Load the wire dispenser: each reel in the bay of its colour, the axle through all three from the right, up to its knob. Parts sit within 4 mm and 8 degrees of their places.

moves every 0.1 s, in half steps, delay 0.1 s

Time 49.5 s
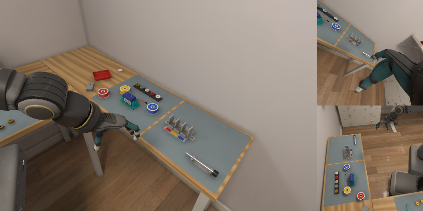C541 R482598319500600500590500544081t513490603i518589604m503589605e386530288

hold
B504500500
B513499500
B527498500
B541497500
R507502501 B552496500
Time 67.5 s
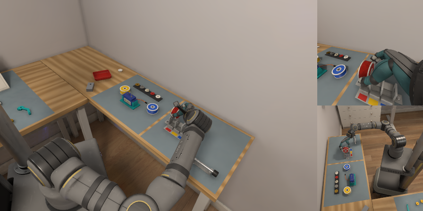C541 R533635389446569548566500575050t513508605i517570605m503571605e499618281

R498500499
hold
R498500499
R498498499
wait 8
R498500499502500501500
R496502499
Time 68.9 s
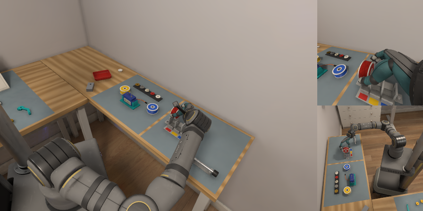C541 R532635389446569548566500575050t513508605i517570605m503571605e499618281

R496508499
R493516499502500501500
R496526499
R497532500
R500540500
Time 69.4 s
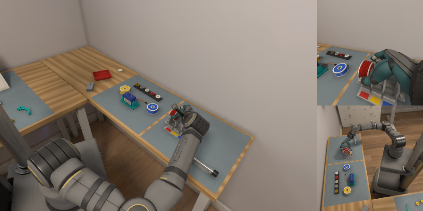C541 R531639389445568549566499575050t513508605i517570605m503571605e498621280

R500542500
R500540500
R500532500t500513499i499493500m501494499
R500522500t500504500i500498500m500498500
R500514500t500499500i500501500m500501500
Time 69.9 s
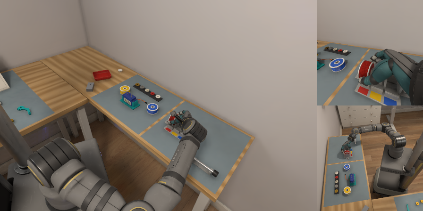C541 R531646389445568549566499575051t513508605i517571605m504571605e498625280

Rt500499500i500501500m500501500
Rt500499500i500502500m500502500
Rt500498500i500502500m500502500
Rt500494500i500506500m500506500
Rt500489500i500510500m500510500
Rt500491500m500508500
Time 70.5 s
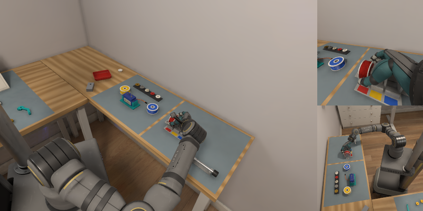C541 R531647389445568549566499575061t513503605i517576605m503576605e498625280

hold
R500496500498500499500
R500484500493498492500
R493468505490496484500
R478450521483496474500
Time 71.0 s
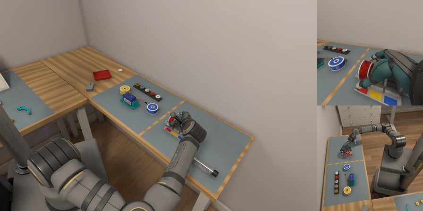C541 R531646389446570547566499575075t513495605i517583605m503583605e498622280

R460442540479494465500
R441448558477492461500
R430460569476492460500
R422472576476492460500
R418480578476492460500
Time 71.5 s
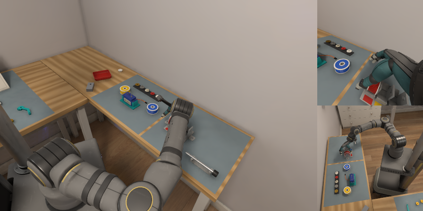C541 R522637398464587533561495579075t513495605i517583605m503583605e501602287

R417484579477492461500
R417488579477492461500
R418492581476494460500
R418494581476494460500e481430620
R419494579476492460500
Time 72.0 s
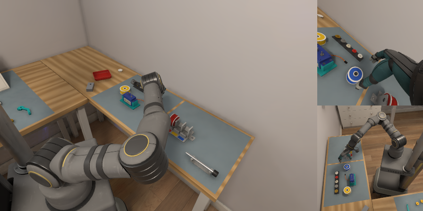C541 R505635414490598515555493583075t513495605i517583605m503583605e500583308

R419494579476492460500
R418496578476492460500
R417496579477492459500
R418498578477492459500e438490632
R418500578477492459500e432506630
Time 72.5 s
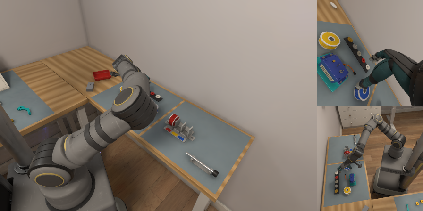C541 R489634430518598497548494587075t513495605i517583605m503583605e490575336

R418504578476492460500
R418510578477492461500
R419518576477492461500
R424530570476492460500
R439542554476492460500
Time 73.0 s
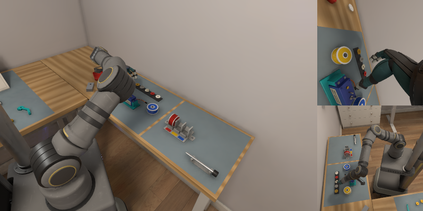C541 R473636446546587482542496591075t513495605i517583605m503583605e472582362

R460550534479492463500
R479546517482494471500
R492534507489494478500
R497518500
hold
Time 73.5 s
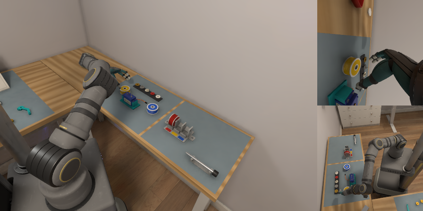C541 R466644452565571473538500593075t513495605i517583605m503583605e461590371

hold
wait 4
R504500498
hold
hold
hold
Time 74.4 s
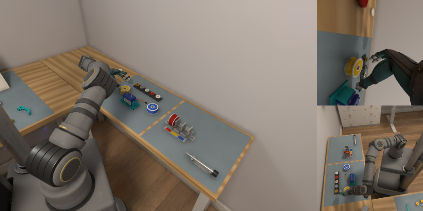C541 R466645452566571474537500593075t513495605i517583605m503583605e461590371

R501504498
R501512498
R501528498
R501538498t500502500i500497500m500497500
R501542498i500498500m500499500
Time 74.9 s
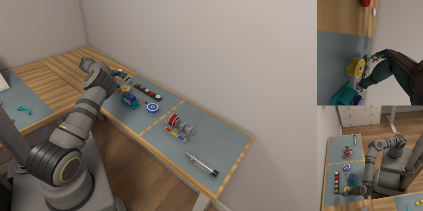C541 R467648452566571474537500593074t513496605i517582605m503582605e461591371

R501538498t500507501i500495501m500497500
R501528498t500503500i500496500m500496500
R501518498t500508500i500491500m500490500
R501508498t500509499i500491499m500488500
Rt499509500i500490500m500488500
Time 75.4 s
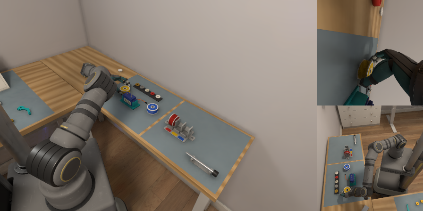C541 R466654452566571474537500593055t513505605i517572605m503572605e461594372

Rt499505500i500496500m500495500
Rt500503500i500498500m500500499
Rt501510500i500495500m500499500
Rt501517499i500491499m500496499
R501492498i500490499m500495499
R503478500502502504500t501517498i500489499m500493499
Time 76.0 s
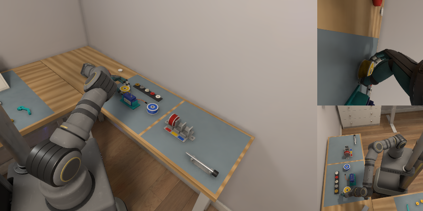C541 R466654452566571474537500593050t513507605i517570605m503570605e461594372

R505452497507502511500e520476485
R513420490514504521500e538454469
R527404476519506531500e561436446
R548402456523508536500e578426421
R567418435524508540500
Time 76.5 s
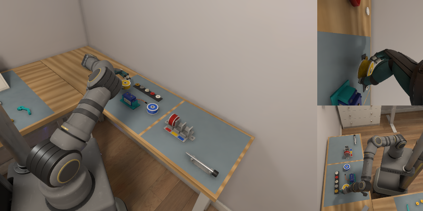C541 R470640449554582479540497592050t513507605i518570605m503569605e470584365

R581438421526508541500
R590454413525510543500
R594466411525510543500e582464361
R595474409525510543500e575482358
R596480408525508543500e567500354
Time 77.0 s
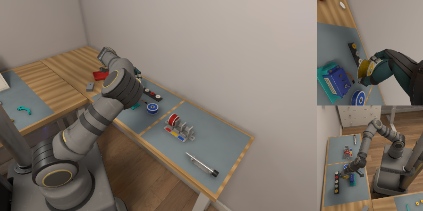C541 R486631433526596494547493588050t513507605i518570605m503569605e488573338

R597486406525508543500e557514351
R597488406526508541500e549532355
R596490408526510541500
R596490408526510541500
R596494408525508543500
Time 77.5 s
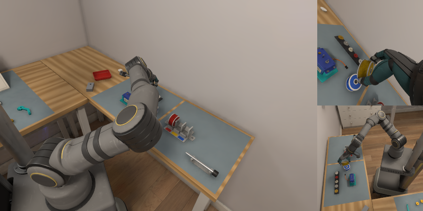C541 R505628415496599512555492583050t513507605i518570605m503569605e498580307

R596496408526508541500
R596500408526508541500
R596500408526508541500
R596504408525508543500
R594510411525508543500
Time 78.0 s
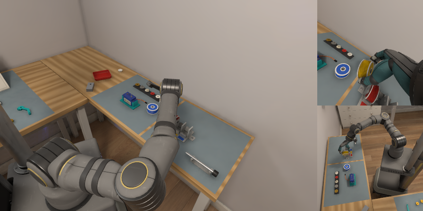C541 R525628396469590531561495579050t513507605i518570605m503569605e500598286

R585518419524508540500
R570530431524508540500
R550536450521508535500
R531536471516506528500
R513526487510504516500
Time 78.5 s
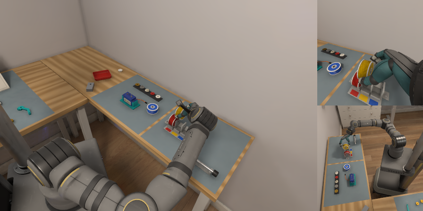C541 R538633383448572547566499575050t513507605i518570605m503569605e499616280

hold
R500506500
hold
hold
hold
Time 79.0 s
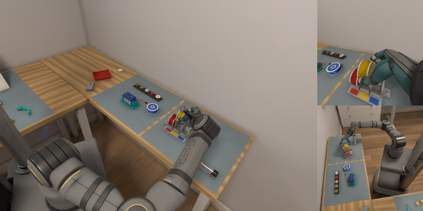C541 R538635383447569549567500574050t513507605i518570605m503569605e498618279

hold
hold
R499498502
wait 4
R500502500500500503500
R498506499
R498512499
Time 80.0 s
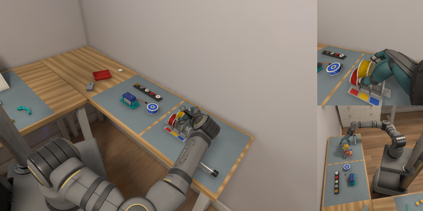C541 R538635383446569549567500574050t513507605i518570605m503569605e498618280

R500520497
R501528498
R501534498
R500540500
R500542500
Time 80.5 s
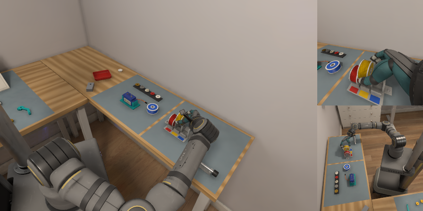C541 R538640383446569549567500574050t513507605i518570605m503569605e498621279

R500538500
R500530500t501513499i499492499m501496499
R500520500t500504500i500497500m500498500
R500512500t500499500i500501500m500501500
Rt500499500i500501500m500501500
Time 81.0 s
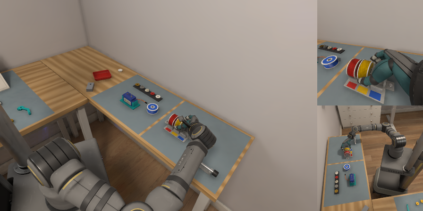C541 R538647383446569549567500574051t513506605i517570605m503570605e497624279

Rt500499500i500502500m500502500
Rt500498500i500503500m500503500
Rt500495500i500506500m500507500
Rt500490500i500511500m500511500
Rt500492500i500509500
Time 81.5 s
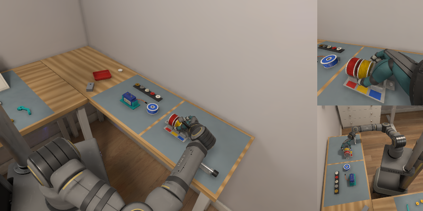C541 R538648383446569549567500574061t513502605i517576605m503576605e497624279

hold
R500498500500500497500
R500492500495498493500
R496484505490498484500
R486474514481498475500
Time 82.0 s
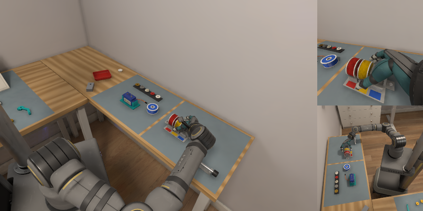C541 R538647383447570547567500574075t513495605i518583605m503583605e498623279

R476470524476498469500
R465472534472496465500
R462476539473496463500
R459480542473496463500
R459482542473496463500
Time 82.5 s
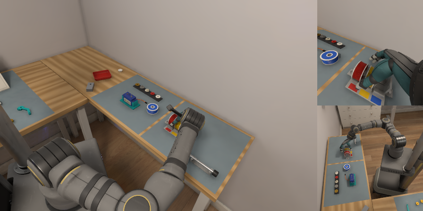C541 R533642388465588532565498576075t513495605i518583605m503583605e499606282

R458486543473496463500
R456488542471496462500
R455490544470496464500
R455488544470496464500
R455490544472496465500e494436572
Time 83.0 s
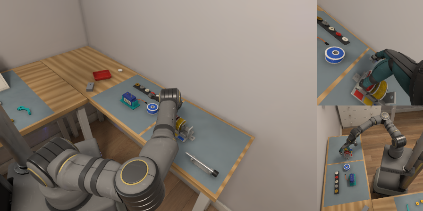C541 R524640396490599512562497579075t513495605i518583605m503583605e499588293

R456490542473496463500e491444575
R456492542473496463500
R458492543473496463500
R458494543471496462500
R456496542471496462500
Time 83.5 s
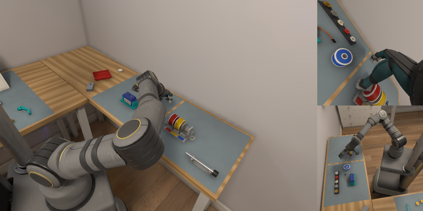C541 R516639405516598492559497581075t513495605i518583605m503583605e497577310

R456500542471496462500
R456504542473496463500
R459510542473496463500
R463518534473496463500
R473526524473496463500e478514585
